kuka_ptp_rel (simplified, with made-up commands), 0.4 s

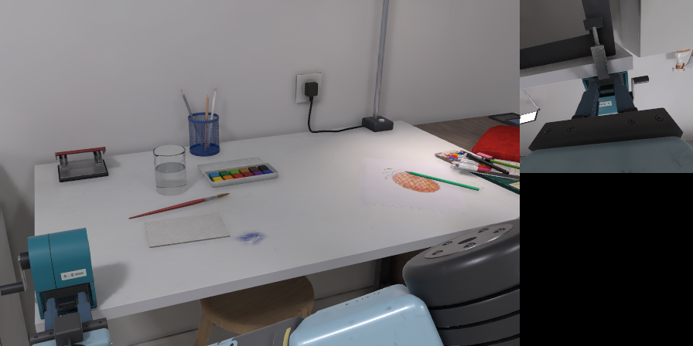R joints -110 89 -54 65 -42 57 129, 460 802 22, 100 0 1, 0 100 0, 31. Camera -222 778 495, 86 -34 -38, -37 -93 0

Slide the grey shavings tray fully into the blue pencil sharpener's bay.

PTP_REL {A1 -0.15, A2 -0.02, A3 0.04, A4 0.07, A5 0.04, A6 0.09, A7 0.01}
GRIP(39.8)
